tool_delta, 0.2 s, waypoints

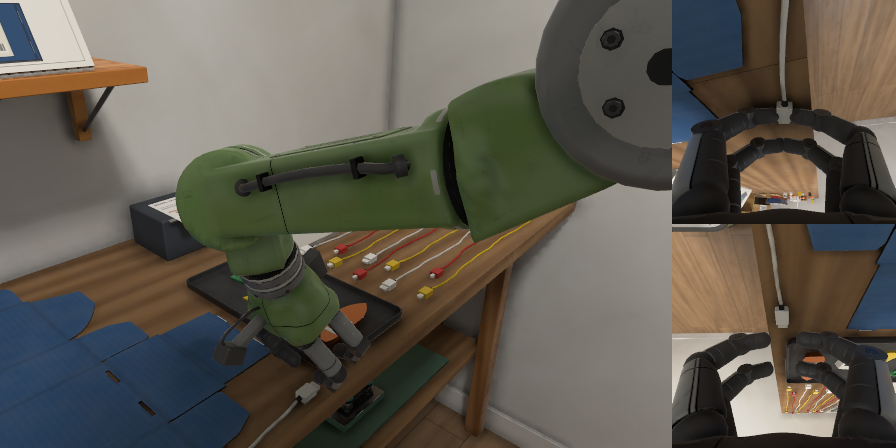R -13 380 467, 26 91 31, -76 0 65, 24, tips 18 -20 131, 18 20 131, -18 20 131, -18 -20 131. L -360 409 88, -34 91 -23, 56 0 -83, 10, tips 18 13 130, 18 -13 130, -18 -6 130, -18 6 130. Base. Camera 416, 1 41 91, 100 -1 0

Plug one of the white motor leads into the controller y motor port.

R502500504500500500501t500500500i500500500m500500500r500500500 L500500500500500500490t500493496i500511495m500510494r500490494 B500500500
